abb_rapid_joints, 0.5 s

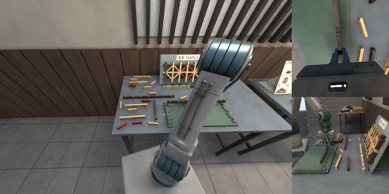R joints 46 23 -7 108 4 49 -130, 353 -368 70, 0 0 -100, 97 -26 0, 11. Torso joints 450. Base. Camera 0 127 622, 66 -19 -73, -28 -96 0
MoveAbsJ [46.0,23.0,-6.9,108.3,3.9,49.0,-129.9], vmax, fine, tool0;
g_MoveTo 11.4;
Set_torso [450.1];
Set_base [0.0,0.0,0.0];

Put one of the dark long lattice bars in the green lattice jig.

MoveAbsJ [46.4,24.0,-6.9,108.5,4.0,47.8,-130.3], vmax, fine, tool0;
g_MoveTo 0.0;
Set_base [-0.1,0.0,0.0];
